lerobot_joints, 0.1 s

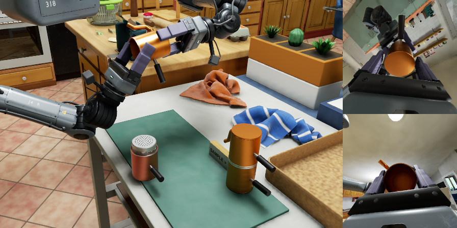R joints 42 37 -86 89 75 42 -94, 496 -99 1136, 26 53 81, 92 -40 -3, 73. L joints 72 21 -65 67 -66 53 -15, 517 -56 1129, -41 -90 -15, 58 -38 72, 86. Torso joints 434. Base. Camera 1038 -688 1368, -53 70 -47, 79 61 0
{"right_j1.pos": 41.6, "right_j2.pos": 37.1, "right_j3.pos": -86.3, "right_j4.pos": 89.1, "right_j5.pos": 74.5, "right_j6.pos": 42.1, "right_j7.pos": -93.9, "right_grip.pos": 78, "left_j1.pos": 72.0, "left_j2.pos": 20.9, "left_j3.pos": -65.4, "left_j4.pos": 67.0, "left_j5.pos": -65.5, "left_j6.pos": 53.0, "left_j7.pos": -14.7, "left_grip.pos": 91, "t1.pos": 434.2, "forward.pos": 0.0, "left.pos": 0.0, "turn_left.pos": 0.0}

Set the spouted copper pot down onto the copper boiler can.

{"right_j1.pos": 41.6, "right_j2.pos": 37.1, "right_j3.pos": -86.3, "right_j4.pos": 89.0, "right_j5.pos": 74.6, "right_j6.pos": 42.1, "right_j7.pos": -93.8, "right_grip.pos": 63, "left_j1.pos": 71.7, "left_j2.pos": 20.9, "left_j3.pos": -65.2, "left_j4.pos": 67.2, "left_j5.pos": -65.5, "left_j6.pos": 53.0, "left_j7.pos": -14.5, "left_grip.pos": 91, "t1.pos": 434.2, "forward.pos": -0.1, "left.pos": -0.1, "turn_left.pos": 0.0}
